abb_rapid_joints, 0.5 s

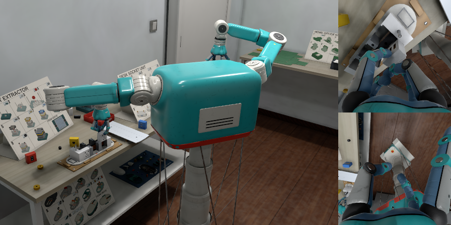R joints 87 77 -55 122 113 -101 -112, 354 -273 359, 0 0 -100, -100 0 0, 19, tips 0 -16 123, 93 0 111, 0 16 123, -96 0 108. L joints 30 83 -45 130 -104 79 -6, 312 371 106, -1 0 -100, 51 -86 0, 0, tips 0 -18 98, 17 0 124, 0 -19 87, -17 0 124. Torso joints 490. Base. Camera -1192 727 912, 82 -39 -41, -41 -91 4
T_ROB_R: MoveAbsJ [86.5,77.0,-55.4,121.9,112.8,-101.5,-112.3], vmax, fine, tool0;
T_ROB_R: g_MoveTo 18.8;
T_ROB_R: Set_thumb [0.0,-16.1,123.1];
T_ROB_R: Set_index [93.1,0.0,111.3];
T_ROB_R: Set_middle [0.0,16.1,123.0];
T_ROB_R: Set_ring [-96.3,0.0,108.3];
T_ROB_L: MoveAbsJ [30.2,83.3,-45.4,129.7,-103.6,79.5,-6.4], vmax, fine, tool0;
T_ROB_L: g_MoveTo 0.0;
T_ROB_L: Set_thumb [0.0,-17.6,98.3];
T_ROB_L: Set_index [16.5,0.0,123.9];
T_ROB_L: Set_middle [0.0,-18.9,86.9];
T_ROB_L: Set_ring [-16.7,0.0,124.1];
Set_torso [490.2];
Set_base [0.0,0.0,0.0];

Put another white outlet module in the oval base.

T_ROB_R: g_MoveTo 18.9;
T_ROB_R: Set_thumb [0.0,-16.2,123.1];
T_ROB_R: Set_index [96.4,0.0,108.1];
T_ROB_R: Set_middle [0.0,15.9,123.1];
T_ROB_R: Set_ring [-95.9,0.0,108.8];
T_ROB_L: MoveAbsJ [29.8,82.6,-45.9,129.1,-104.5,79.2,-6.5], vmax, fine, tool0;
T_ROB_L: Set_thumb [0.0,-22.1,90.1];
T_ROB_L: Set_index [9.1,0.0,121.0];
T_ROB_L: Set_middle [0.0,-19.3,90.8];
T_ROB_L: Set_ring [-9.4,0.0,121.2];
